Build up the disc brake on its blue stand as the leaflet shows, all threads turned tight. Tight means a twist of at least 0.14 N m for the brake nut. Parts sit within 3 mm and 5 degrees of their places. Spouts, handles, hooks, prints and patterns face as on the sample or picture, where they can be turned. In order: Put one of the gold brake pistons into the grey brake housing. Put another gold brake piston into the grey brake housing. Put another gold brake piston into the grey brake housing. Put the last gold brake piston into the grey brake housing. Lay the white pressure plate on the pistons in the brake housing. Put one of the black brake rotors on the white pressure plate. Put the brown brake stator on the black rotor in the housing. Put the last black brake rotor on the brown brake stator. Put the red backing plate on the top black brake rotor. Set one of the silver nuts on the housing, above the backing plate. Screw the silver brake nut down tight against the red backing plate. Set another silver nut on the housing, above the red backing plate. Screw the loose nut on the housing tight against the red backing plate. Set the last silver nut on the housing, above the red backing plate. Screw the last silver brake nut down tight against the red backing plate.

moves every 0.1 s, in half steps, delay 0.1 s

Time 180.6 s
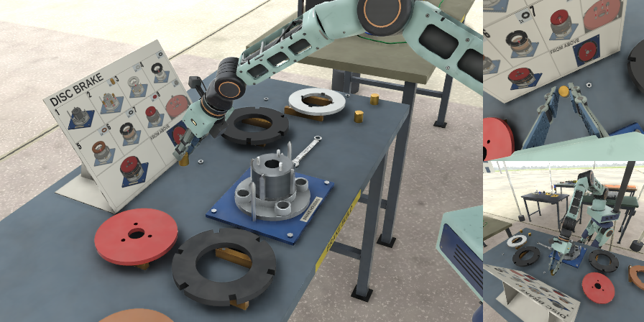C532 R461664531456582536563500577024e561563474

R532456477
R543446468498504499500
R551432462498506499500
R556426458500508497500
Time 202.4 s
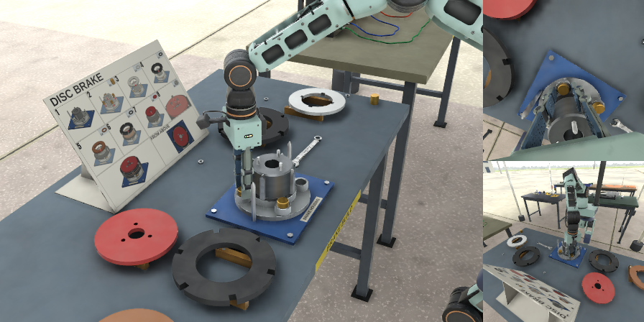C532 R497669499501600500472500596037e576560498

R500436502500502500500
R502422506
R509410514502504502500
R517404519502508502500
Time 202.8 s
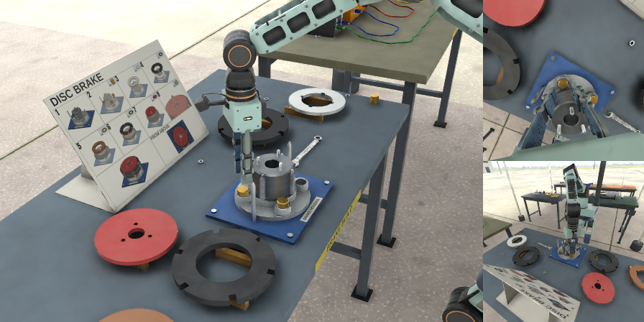C532 R497656500500600500473500596037e579553497

R524402527502510504500
R528408532502512504500
R541424548502518506500e555448509
R552444563504524508503e563448512
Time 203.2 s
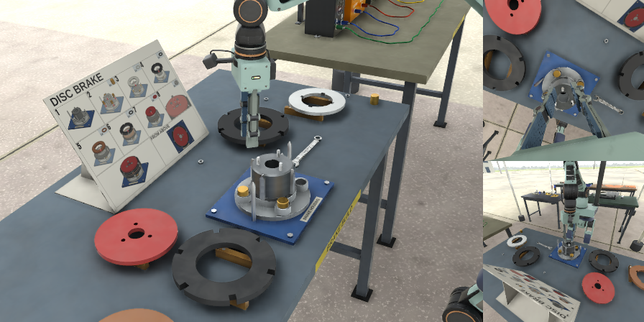C532 R502636506497600502479497598037e588541496

R562470577506526508500
R567488580507528510500
R567498580507530510500
R567500580507530510500
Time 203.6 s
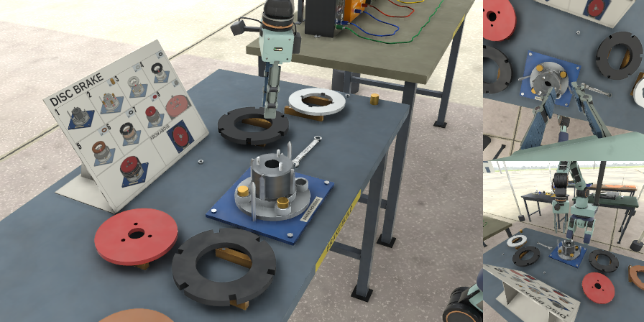C532 R516628523490599508502492600040e605528498

R569500580507530510500
R569500580507530510500
R569498582507530510500
R567498582507530510503
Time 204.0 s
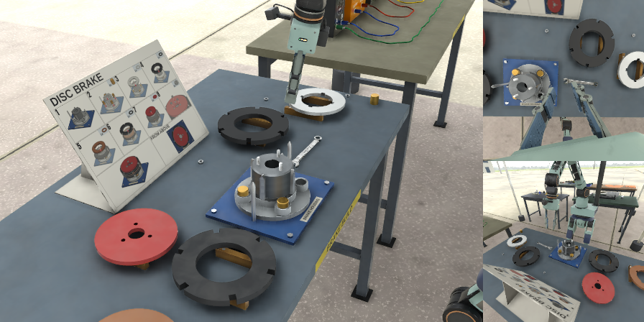C532 R529628539486598515522489597040e613523497

R567500580507528510500
R569500580507528510500
R569500580507530510500
R569500580509530510500
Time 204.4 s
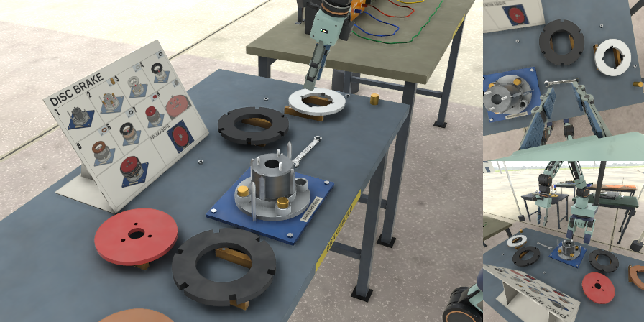C532 R544628556482596523544487589043e621520497

R569500580509530512500e528496506
R569500580507530512500e527500511
R569504582507530510503e519502513
R567510580507530510500e513504517
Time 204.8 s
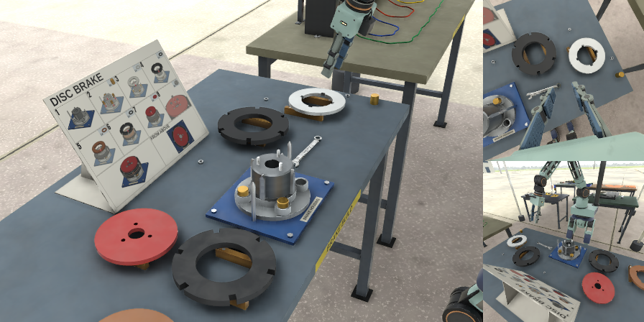C532 R559628574480593532564488576043e627519498

R564522576509528510500e509510522
R564532574509528510500
R562546571506526508500
R558554567506524508500
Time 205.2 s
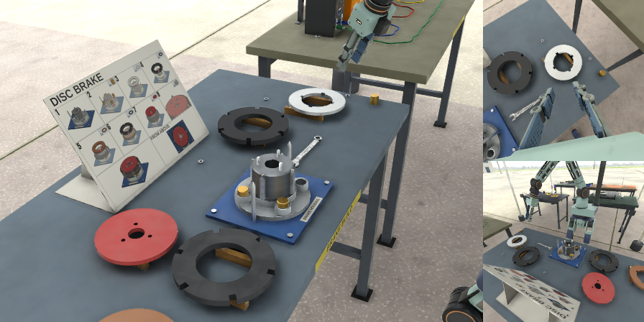C532 R573632591481589541580490560046e629522504

R556560565506524508500
R554560563507524510500
R554562565507524510500
R554564565506524508500
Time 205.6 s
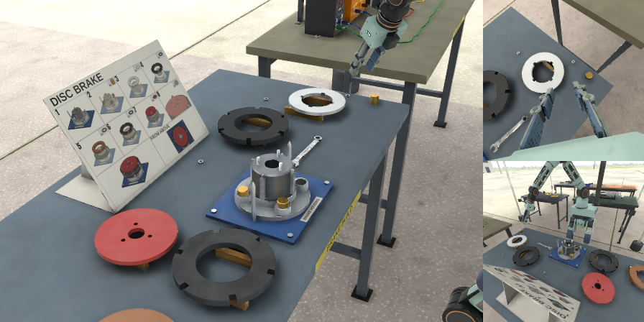C532 R585645606483586547590494544046e628528513

R554562563506524508500
R552560561506522508500
R547556555506520506500
R537550546504516506500
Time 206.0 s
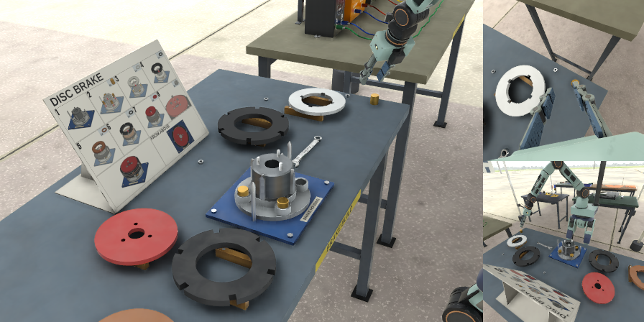C532 R597658620487584553596498527046e626539523

R518540533504510504500
R509532522
R499516510
hold
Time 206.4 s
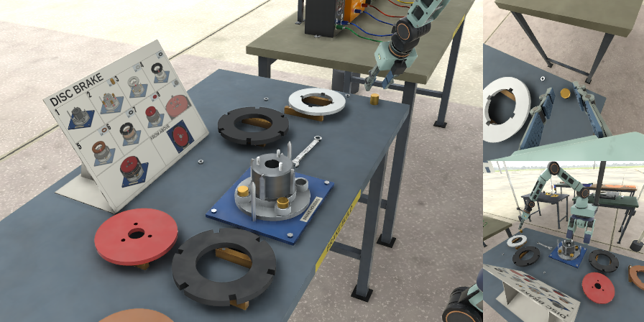C532 R602668628489582556598500519046e625548530

R498498500
hold
hold
hold
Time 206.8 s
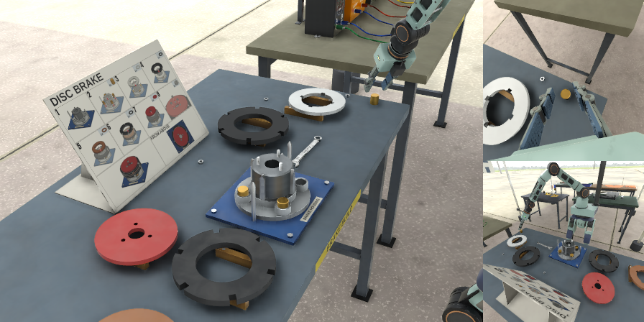C532 R602668628489582556598500519046e624548530

R500512498
R502524496
R502528498
R500524500
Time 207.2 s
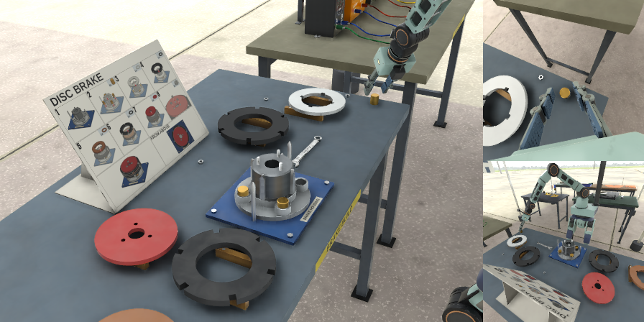C532 R602672628489582556598500519046e624549531

R498514500
hold
hold
R500498500498500500470
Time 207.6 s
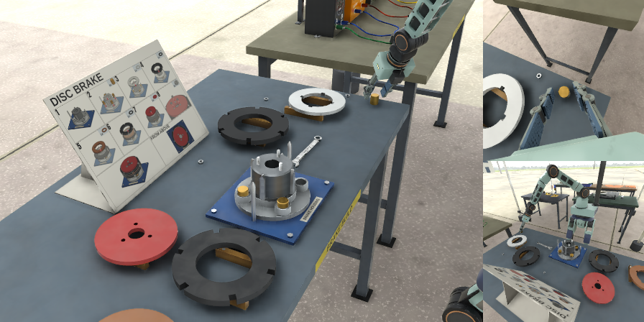C532 R602674628489582556598500519046e623551532

hold
R502500500500500500500
hold
hold
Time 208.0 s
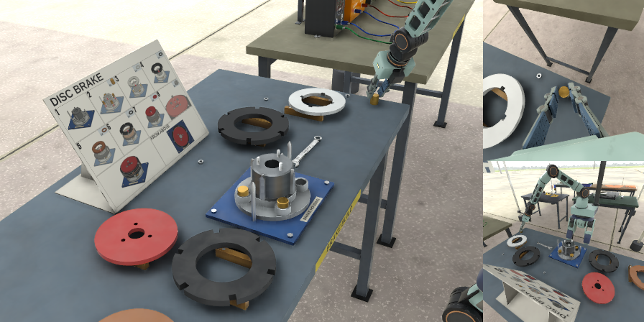C532 R602674628489582556598500519025e623551532

hold
hold
hold
R500498500
R500488500
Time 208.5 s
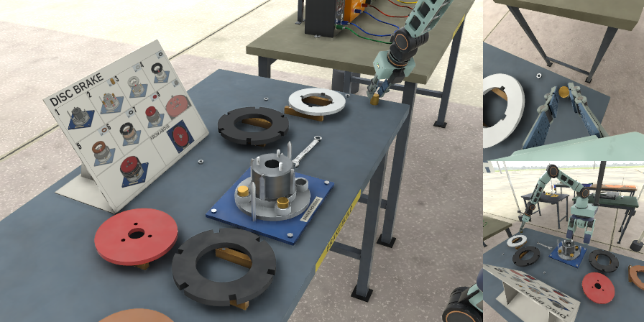C532 R602674628489582556598500519024e623551532

R498476500
R500466500
R500460502
R500466500
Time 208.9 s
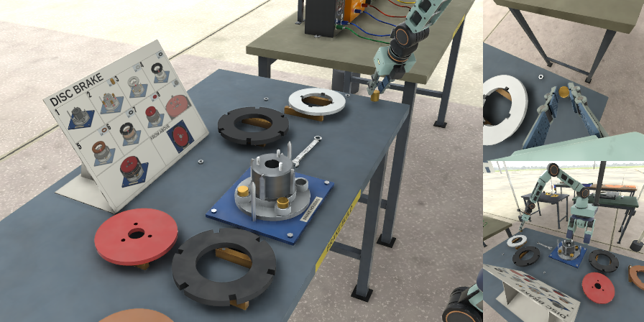C532 R602670628489582556598500519024e624548530

R500476500
R500488500
hold
hold
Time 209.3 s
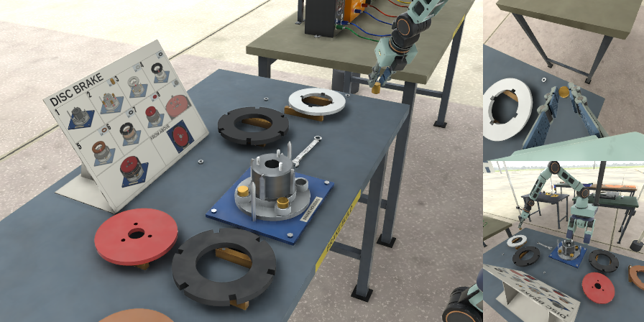C532 R602664628489582556598500519024e626545528

R489492485500494500500
R480486467500488500500
R471478450500482500500
R462472436500478500500
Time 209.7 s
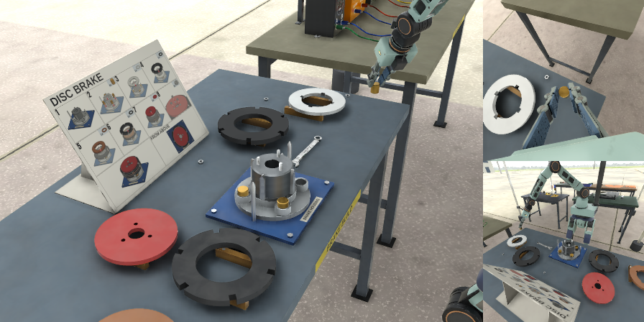C532 R600663625487582556597500523024e627542527

R458466424500474500500
R451464415498470500500
R449466411498468500500
R449468411498466500500
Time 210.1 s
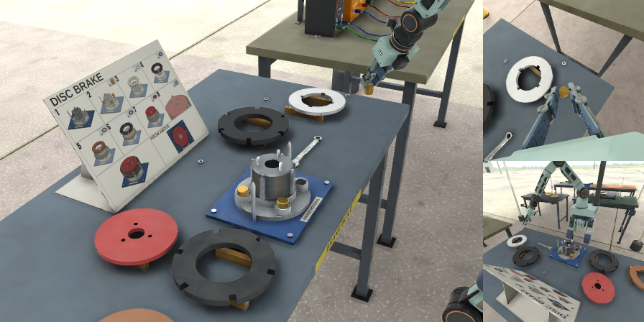C532 R591656608476582552591500541024e631533519

R447474411500466500500
R447480409500466502500
R445490407498466502500
R447496409498466500500
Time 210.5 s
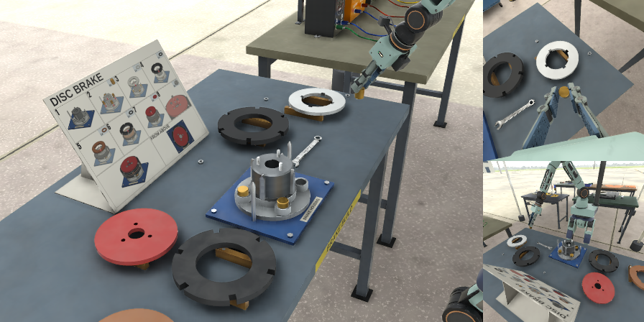C532 R580650589464582545578499562024e638525511

R447498409498466500500
R445500405498466500500
R446500405500466500500
R447502407500466502500
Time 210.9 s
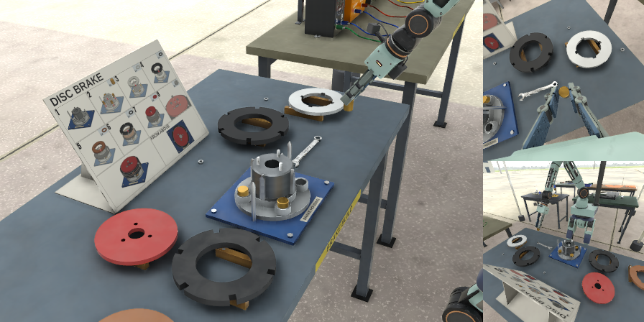C532 R567649566453582533557500582024e642522508

R447502407498466502500
R447500407498466500500
R447500407498466500500
R446500405500466500500
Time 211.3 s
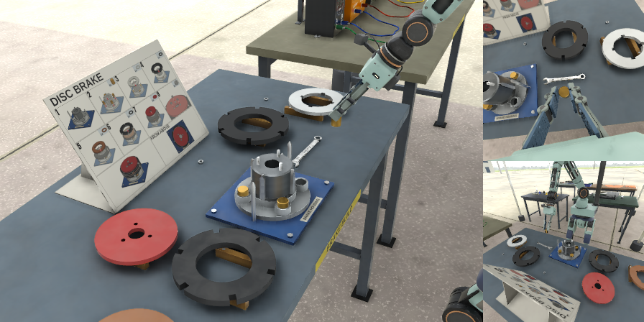C532 R557649548447582522538500592024e642522508

R446502405500466500500
R447502407498466500500
R449504407498468500500
R451510411500468502500
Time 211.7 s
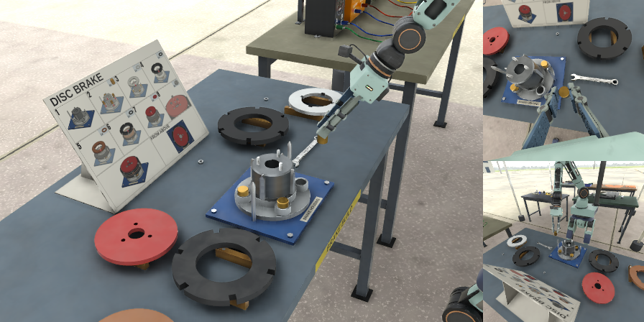C532 R546649527444582508514500599024e639523509

R458526428500474502500
R467542450498482500500
R476542473
R485534489500498500500
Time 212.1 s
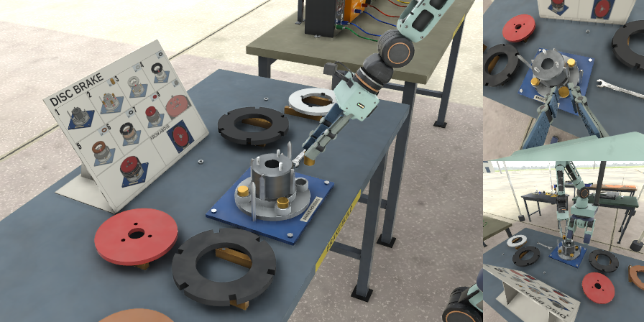C532 R537655511443582497494500600024e630527511

R496518498
hold
hold
hold
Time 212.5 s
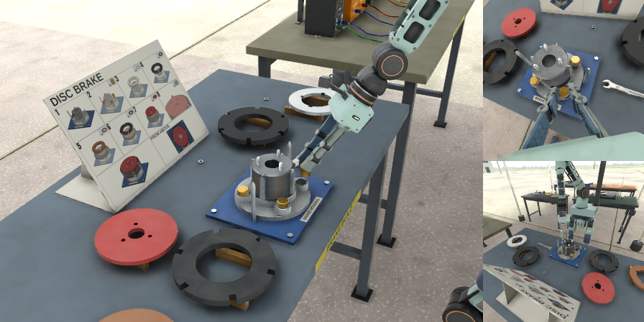C532 R535659510443582496493500600024e624529511

R492508496
R484516495e470508496
R486520497e468510498
R492520500e474508499
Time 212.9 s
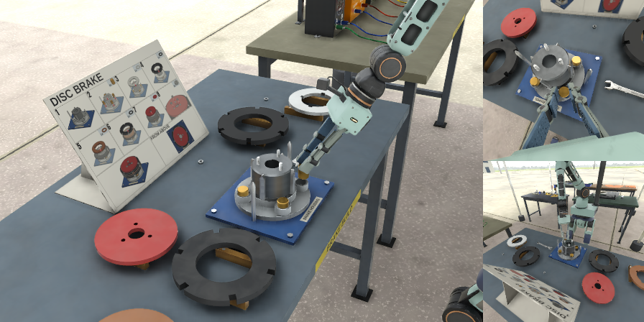C532 R533662509443582496493500600024e619530511

R498518500e480508499
R500516500500498500500e484508501
R502516500e486508501
R500520500e484510501
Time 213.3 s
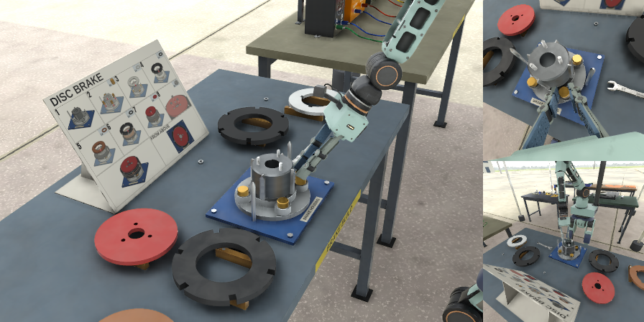C532 R532665509443582496493500600024e615532511

R500520500e482510501
R500522500e482512503
R500524500e482514503
R500522500e484512503
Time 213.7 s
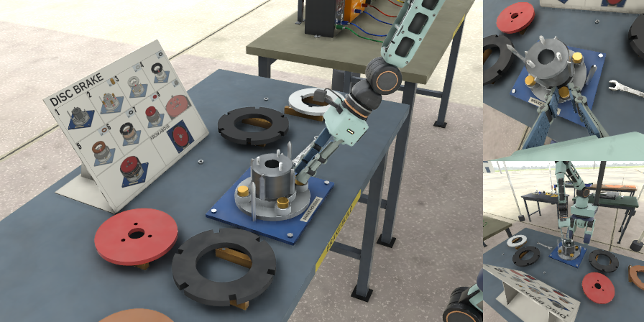C532 R532668509442582496492500600024e613533512

R500518500e486510503
Re488508501
hold
hold
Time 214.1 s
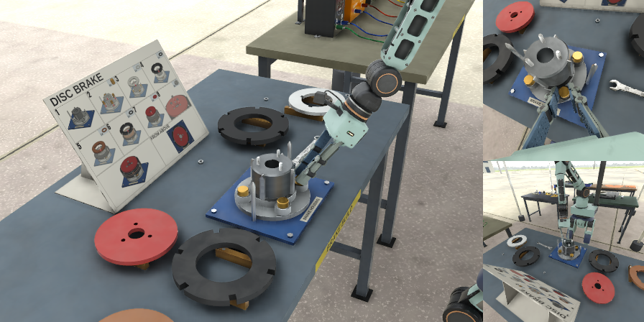C532 R532669509442581496492500600024e613534512

R500510500
R500504500500500498512
R500502500
hold
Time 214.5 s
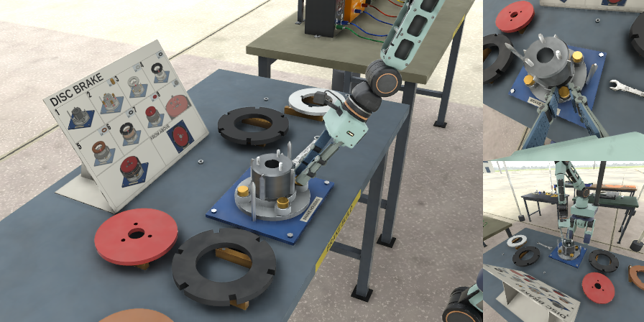C532 R532669509442581496492500600028e613533512

hold
hold
hold
E492498
E469494
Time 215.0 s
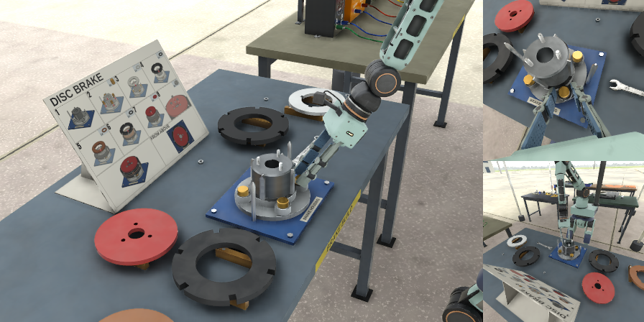C532 R532669509443582496492500600037e613533512

E441488
E424485
E428485
E453490
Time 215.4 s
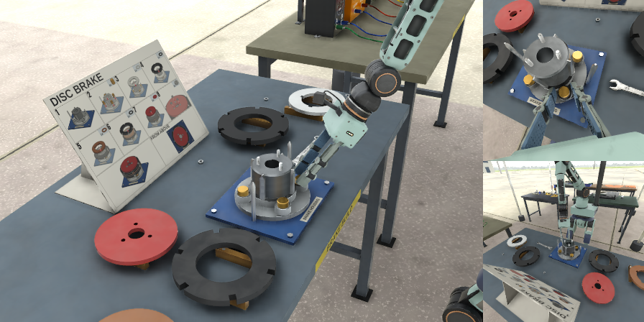C532 R532669509443582496492500600037e613533512

hold
hold
hold
hold
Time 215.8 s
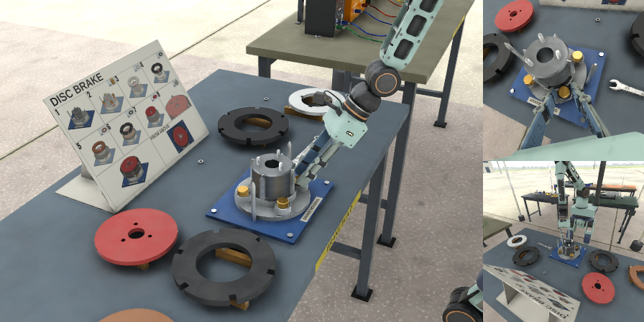C532 R532669509443582496492500600037e613533512

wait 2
R502488499
R504474500
R509464500
R509460500
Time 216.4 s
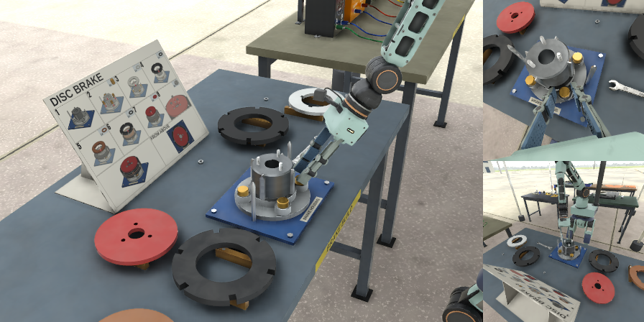C532 R533666509443582496493500600037e615532511

R507466501
R504476500
R502488499
R500496500
